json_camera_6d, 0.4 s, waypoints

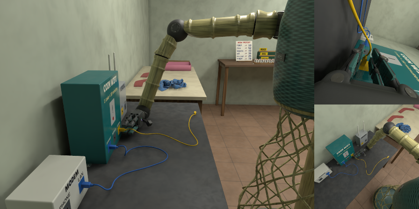R -136 113 1057, -24 31 -92, -1 -95 -32, 23. Base. Camera 502, 0 -95 -33
{"arm": {"position": [-0.136, 0.113, 1.057], "rotation": [0.972, 0.070, -0.225, -0.005, -0.948, -0.318], "gripper": 0.023}, "base": [0.000, 0.000, 0.000]}

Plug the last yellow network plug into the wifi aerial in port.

{"arm": {"position": [-0.063, 0.068, 1.098], "rotation": [0.874, -0.070, -0.480, -0.319, -0.828, -0.461], "gripper": 0.040}, "base": [0.000, 0.000, 0.000]}
